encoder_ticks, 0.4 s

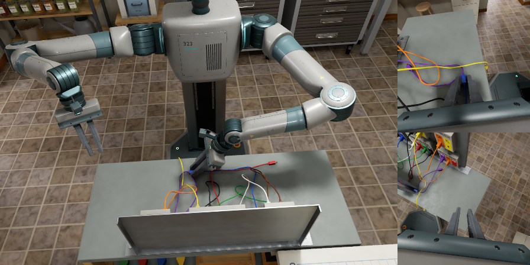R joints 111 74 -92 122 96 -86 29, 526 -384 226, 29 11 -95, 34 -94 0, 22. L joints 88 27 -106 118 75 -41 8, 497 -67 18, 3 -57 -82, -100 -6 0, 22. Torso joints 687. Base. Camera 1130 -25 1002, -64 -1 -77, 4 100 -5
3315,2886,998,3440,3138,1067,2383,22,3054,2357,837,3391,2904,1582,2142,22,687,0,0,2048

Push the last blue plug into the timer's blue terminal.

3315,2886,998,3440,3138,1067,2382,22,3055,2356,836,3388,2912,1584,2131,0,687,0,0,2048
